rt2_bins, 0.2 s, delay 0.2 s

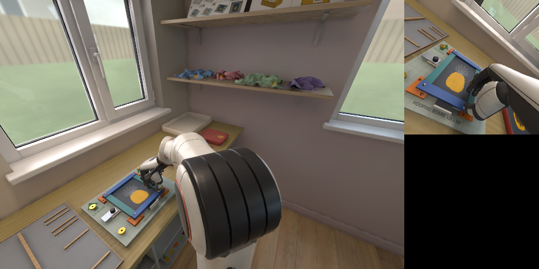R 554 -98 868, -1 -1 -100, 97 23 -1, 30, tips 22 41 177, 33 92 178, 8 92 177, -14 57 94, -30 55 85. Base. Camera 7 95 1452, 64 -59 -49, -68 -73 0

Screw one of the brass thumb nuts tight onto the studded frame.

0 128 128 128 127 129 186 199 128 128 128 128 128 128 128 128 128 128 128 128 128 128 128 128 128 128
